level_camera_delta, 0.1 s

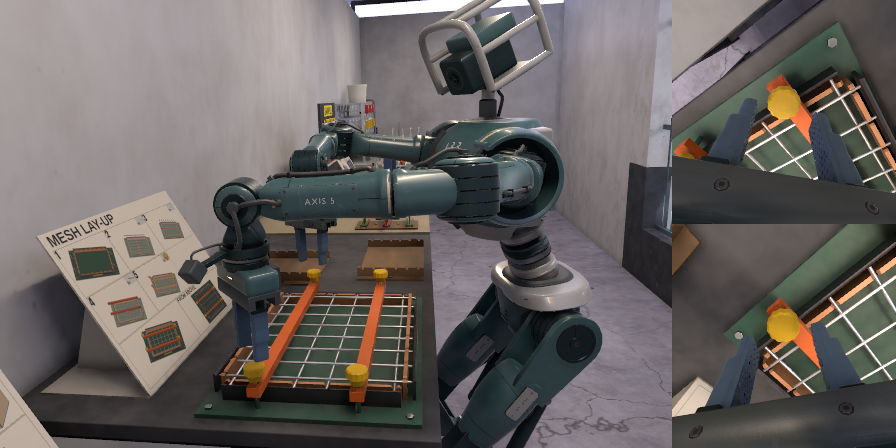R -68 334 1152, 0 100 0, 80 0 -59, 47. L -136 333 714, -1 100 1, -55 -1 84, 47. Base. Camera 436, -1 22 98, 100 5 0

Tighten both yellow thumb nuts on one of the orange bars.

R500505500500497500500 L499506500500497500500 B500500500
